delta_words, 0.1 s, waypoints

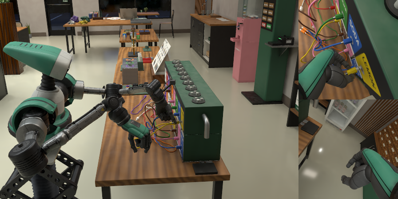R -43 612 1054, 1 100 0, 99 -1 -13, 14, tips 15 27 124, 15 67 125, 7 43 74, -10 40 66, -21 39 59. L 119 675 1439, 51 74 -44, 5 -53 -84, 4, tips 16 -33 124, 16 -60 126, 6 -46 62, -10 -43 56, -22 -42 51. Base. Camera 875, -1 36 93, 100 2 0

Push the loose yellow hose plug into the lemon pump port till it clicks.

R right 1 away 1 tipaway 0 open 1t500500500i500500500m500500500r500500500l500500500 L right 5 tipaway 0 close 4t504482494i504520492m500501501r501501501l500500500 B500500499
